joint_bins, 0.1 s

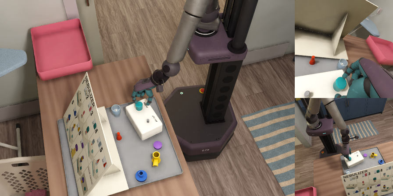R joints -64 37 -12 114 105 -27 -34, 412 326 128, 8 19 -98, 95 -32 1, 25, tips 15 19 124, 15 75 125, 6 44 74, -10 41 65, -21 39 59. Torso joints 733. Base. Camera 488 1184 1345, -7 -58 -81, -99 13 -1

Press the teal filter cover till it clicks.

124 128 124 133 99 131 163 68 128 128 128 128 128 128 128 128 128 128 127 129 128 128 128 128 128 128 128
